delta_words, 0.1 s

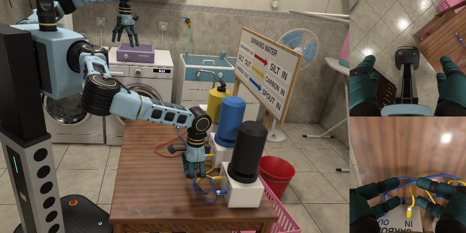R 108 591 729, 2 100 -1, -17 1 98, 23, tips 19 -20 109, 19 20 109, -19 20 109, -19 -20 109. L -232 278 1367, 0 100 0, 82 0 -58, 112, tips 19 66 131, 19 -66 131, -19 -66 131, -19 66 131. Base. Camera 652, 4 45 89, 100 -8 0

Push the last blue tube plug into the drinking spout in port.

R left 24 up 1 away 83 ccw 17 tipleft 1t500500500i500501500m500500500r500499500 L right 1 down 1
